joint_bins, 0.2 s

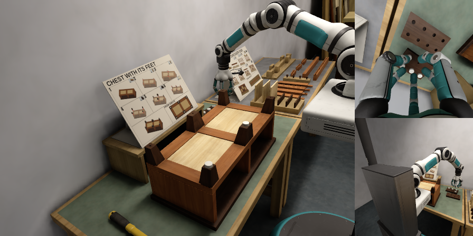R joints 18 61 62 0 57 -87, 715 -208 873, -1 1 -100, 35 94 0, 39, tips 0 -27 146, 26 -8 146, 16 23 147, -16 22 147, -26 -9 147. Torso joints 714. Base. Camera -42 982 1457, 62 -64 -46, -75 -65 -11

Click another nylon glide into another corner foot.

127 154 92 127 138 138 63 128 128 128 128 128 128 128 128 128 128 128 128 128 128 128 128 128 128 128
